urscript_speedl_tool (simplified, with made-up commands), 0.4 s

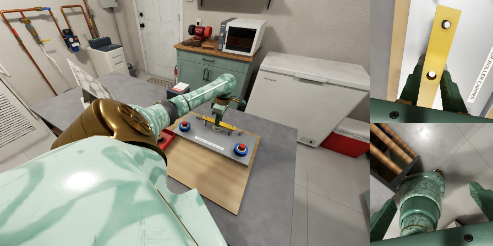R 368 412 -94, 0 100 0, 44 0 -90, 110. L 170 501 557, 1 100 -1, -51 0 -86, 28. Base. Head 64 42. Camera 575, 0 68 74, 100 0 0

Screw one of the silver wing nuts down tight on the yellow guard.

right: speedl(in_tool([0.000, 0.000, 0.000, 0.00, 0.00, 0.00]), a=5)
right: rq_move(0)
left: speedl(in_tool([0.002, 0.001, -0.001, -0.01, 0.00, -0.02]), a=5)
left: rq_move(166)
set_base([0.000, 0.000, 0.000])
set_head([0.00, 0.00])
